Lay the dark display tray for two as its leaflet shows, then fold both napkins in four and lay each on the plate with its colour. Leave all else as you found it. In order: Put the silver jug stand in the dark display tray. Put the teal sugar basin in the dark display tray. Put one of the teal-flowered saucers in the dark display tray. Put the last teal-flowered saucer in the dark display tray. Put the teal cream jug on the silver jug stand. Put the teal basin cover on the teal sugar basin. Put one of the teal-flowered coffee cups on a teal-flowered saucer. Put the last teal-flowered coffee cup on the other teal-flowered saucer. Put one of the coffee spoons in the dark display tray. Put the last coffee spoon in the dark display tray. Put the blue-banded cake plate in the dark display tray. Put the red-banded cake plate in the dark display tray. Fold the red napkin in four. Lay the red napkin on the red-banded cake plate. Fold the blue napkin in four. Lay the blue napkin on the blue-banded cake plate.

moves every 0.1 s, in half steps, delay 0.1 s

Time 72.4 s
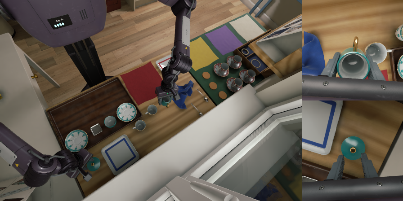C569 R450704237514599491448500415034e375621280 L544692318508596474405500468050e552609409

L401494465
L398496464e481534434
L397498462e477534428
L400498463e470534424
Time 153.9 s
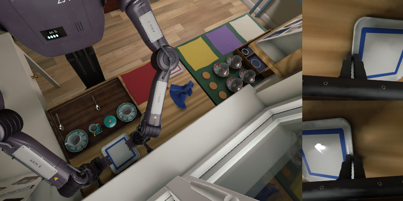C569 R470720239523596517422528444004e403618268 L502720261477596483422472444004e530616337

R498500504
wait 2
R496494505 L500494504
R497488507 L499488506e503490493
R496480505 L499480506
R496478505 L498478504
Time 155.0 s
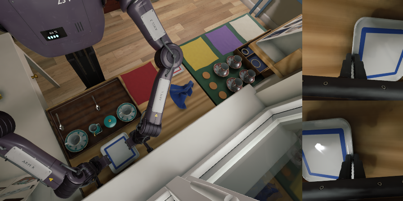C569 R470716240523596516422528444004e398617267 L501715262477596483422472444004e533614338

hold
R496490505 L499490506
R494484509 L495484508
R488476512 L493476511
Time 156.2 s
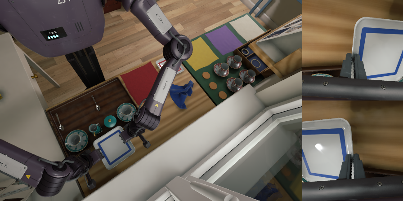C569 R463698246523596516422528444004e382613264 L495698269478596484422472444004e541609344

R468478529 L471478529
R460486534 L463486535502502499500
R452492541 L456492539
R449496543499500503500 L452496541
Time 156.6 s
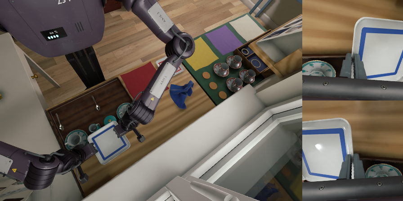C569 R456694253523596516422528445004e373612265 L487694275477596484422472444004e543608346

R449498543 L452498541
R451500542500500500500 L452498541
R451500542 L452500541e493508497
R451498542 L452500541500502500500e493506497
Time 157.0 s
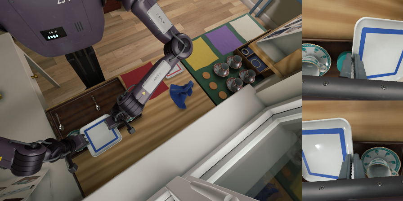C569 R445694262524596516421529445004e360611268 L477694284477596484421472445004e542611348

R451498542499500503500 L452498541e491510496
R449500543 L452498544e490512495
R449500543 L452498544
R451498542498500501500 L452498541
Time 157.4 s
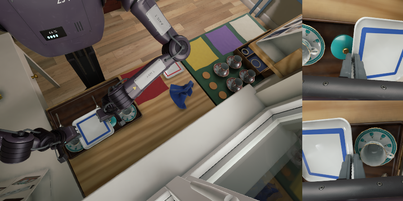C569 R434694271523596516421528446004e349608273 L466694293477596484421472446004e541613348

R451498542 L452498541
R451498542 L453500543502502499500
R451498542 L453500543
R451500542499500503500 L453498543
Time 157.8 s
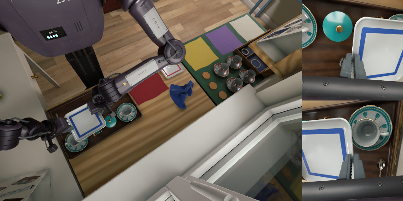C569 R423694279524596516421528446004e339602278 L455694301477596484421472446004e537617346

R451500542 L453498543
R451498542498502501500 L452498541e466546509
R451498542 L454500540e457566529
R454502540 L457502541e456562532
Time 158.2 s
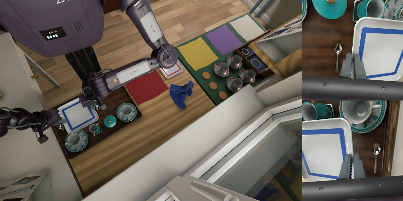C569 R412694288523596515420528447004e331595284 L444694310477596485420472446004e532623346

R458506538 L461504536e459548525
R467512530 L470512528502502499500e472530515
R477520519 L479520520e484518508
R487528513 L490530513
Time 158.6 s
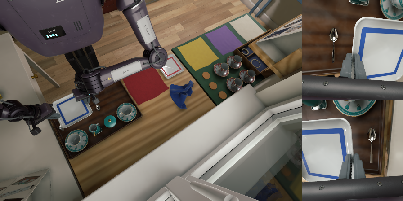C569 R404697295524596515420528447004e326587288 L436696316477596485420472447004e523634352

R493534507 L494534509e495516519
R499538506 L499538506e494520532
R499540503498500501500 L502542503e493520535
R499538503 L502540503e496518531
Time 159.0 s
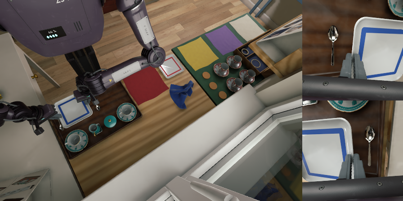C569 R402705296524596516420528447004e327591288 L435704317477596485420472447004e522637357

R499532503 L502534503e497510518
R501524502 L501526502e499504506
R499516503 L501518502
hold
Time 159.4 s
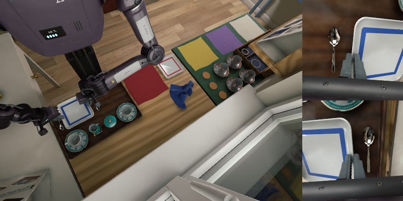C569 R402712296524596515420528447004e328596287 L435712317477596485420472447004e521640362

R499500503 L502500503
hold
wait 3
R500498500
R502498499
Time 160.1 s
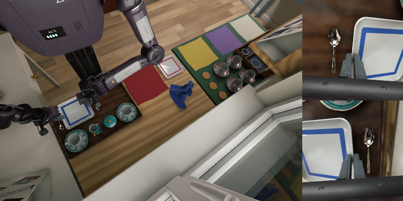C569 R402712296524596515420528447004e329596287 L435712317477596485420472447004e521640362

hold
hold
hold
R501506502 L500508504
R501514502 L502516503
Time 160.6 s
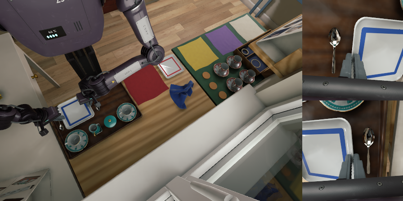C569 R402712296524596515420528447004e329597287 L435712317477596485420472447004e521640362

R501518502 L502520503
R500518500 L501520502
R500518500 L499518503
R500516500 L500516504501498497500
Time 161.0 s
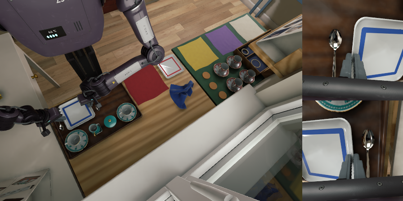C569 R403716296524596516420528447004e330599287 L435716317477596485420472447004e521640362

R501508502 L500510504
R499502503
hold
hold
R499500503498500501510 L501500502500500500510
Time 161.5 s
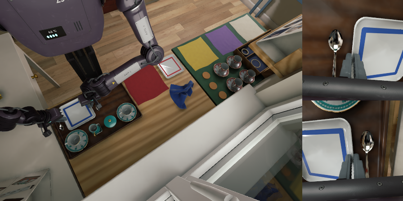C569 R403719296524596516420528447004e331601287 L435719317477596485420473446004e521640362

R499500503498500501509 L501500502500500500509
hold
hold
hold
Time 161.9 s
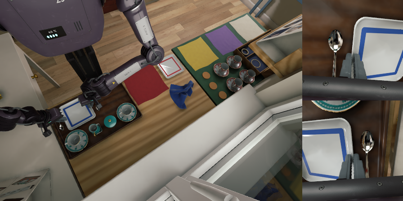C569 R403719296524596515420528447004e330601287 L435719317477596485420472446004e521640362

hold
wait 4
R504500502
hold
hold
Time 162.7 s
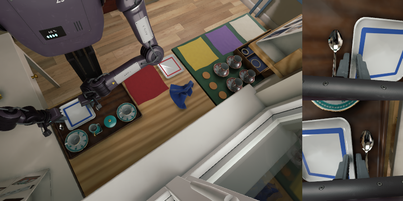C569 R402719296523596515420527447013e331601287 L435719317478596485420473446013e521640362

R503490501 L503490505
R499480498 L506478506
R493466497 L509466506
R488456496 L511458510e513494502
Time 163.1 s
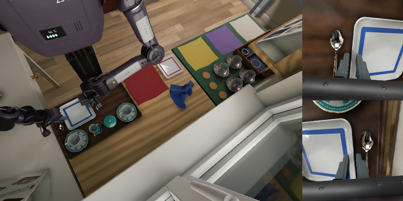C569 R402716295523596515420528447013e330600287 L436716318477596485420473446013e521640363

R487452494 L511452510e512494500
R490450495 L512450509e507498503
R490450495 L511452510e498506513
R490454495 L511454510e490514518
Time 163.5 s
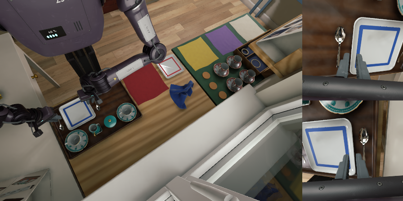C569 R400705294523596515420528447013e327591288 L438705319477596485420473446013e524639364

R491464496 L510464508500500500500e491510512
R494474499 L508476505e497504502
L504488502
hold
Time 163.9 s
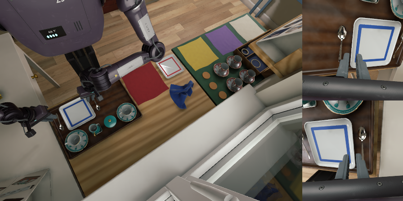C569 R398698293523596515420528447013e324584290 L440698321477596485420472446013e523641367

hold
hold
hold
B497505501
B492515502
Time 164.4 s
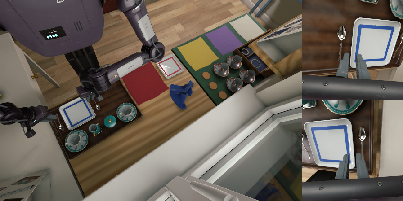C569 R398699292523596515420528447013e324584290 L440698320477596485420473446013e522641366

R503496505 B487525503
R506494510 B482535505
B478543506
B474550507
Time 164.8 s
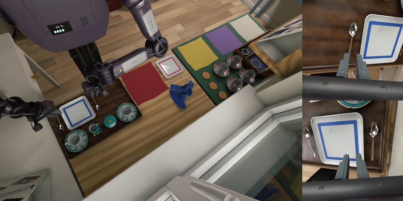C569 R405699301523596515421528446013e331584298 L446698330478596485421473446013e529641377

B472553508
B470556508
B470557508
B470557508
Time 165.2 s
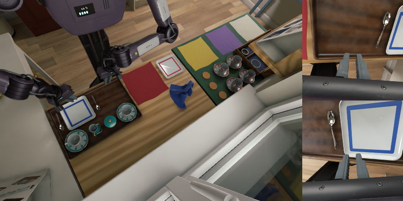C569 R421698323523596516422528444013e347584318 L462698352478596484422473444013e543641401

B471554508
B474548507
B478541506
B483534504
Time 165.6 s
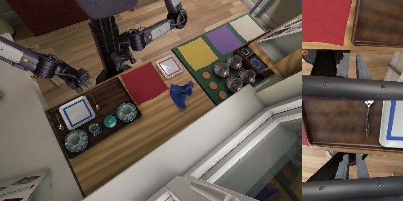C569 R437698346522596516423527442013e363584339 L477698376478596483423472442013e556641426

B487525503
B492515502
hold
hold
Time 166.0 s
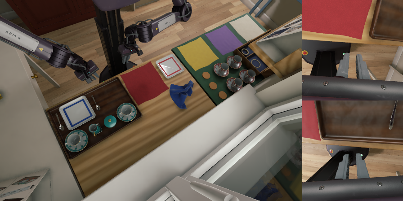C569 R444698357522596516424527441013e370584349 L484698387478596483424472441013e563641438

hold
hold
hold
hold
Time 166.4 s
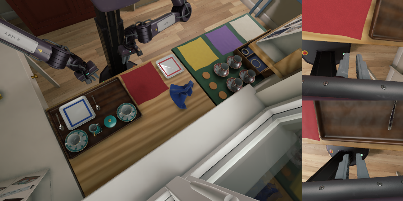C569 R443699356522596517424528442013e370584349 L483698386478596484424473441013e563641438

hold
hold
hold
R510500505 L509500504
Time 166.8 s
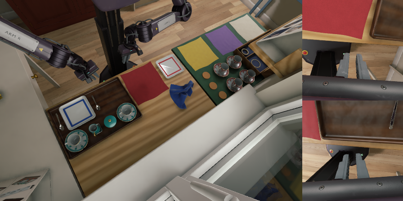C569 R444698356522596516424528441013e370584349 L484698387478596483424473441013e563641438

R523498511 L522500510
R541498517 L540500515
R557498521500502500500 L556500519500502500500
R575500527500504500500 L570500523
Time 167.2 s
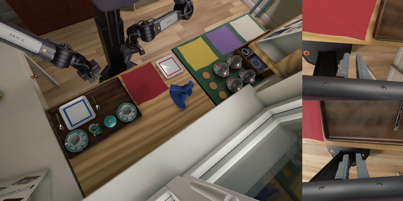C569 R448699358522596516424528442013e372588347 L488698388478596483424473441013e567639442

R586500529 L581502525500502500500
R590500532500502500500 L588502526500502500500
R591500533 L589500527500504500500
R591500533498504501500 L589500527e549440561
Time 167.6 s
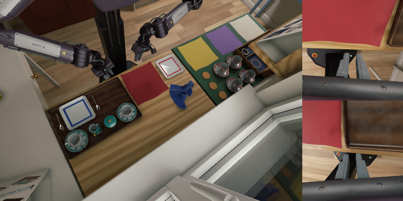C569 R466699364523596516423528443013e382604342 L506699393478596484423473442013e578631454

R591500533 L591502529500502500500e544436560
R593500532500502500500e593562483 L589502527500502500500e536436558
R591500533500502500500e598554487 L588502528500504500500
R590500532500504500500 L589500527
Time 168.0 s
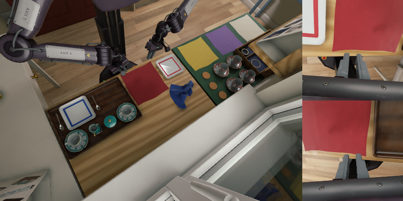C569 R487699371523596516421528445013e400620339 L526699399478596484422473444013e588617468

R590502532 L588500526500502500500
R592500531500502500500 L588502528500502500500
R590500532500504500500 L589502527500502500500
R590500532 L588500526500502500500
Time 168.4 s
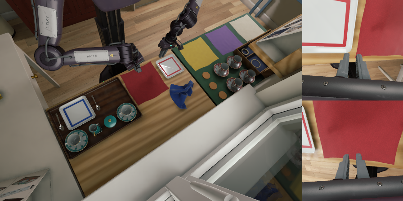C569 R507700377523596515420527446013e422629339 L546699405477596485420473446013e591604478

R587500531499502498500 L588500526500502500500
R580504526499502498500e584506519 L586502525500502500500
R569508524 L580502524499502498500
R554514519499502498500 L565508519499502498500
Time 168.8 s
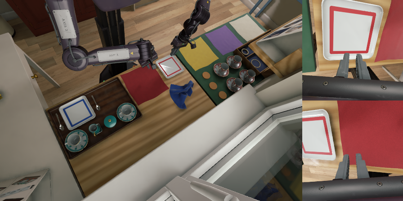C569 R527700384523596515419527448013e442633344 L566700410476596485420472447013e592595484

R540520515 L548516513502502499500
R532526511 L532526506
R530530507 L522534501
R530534507 L516540499
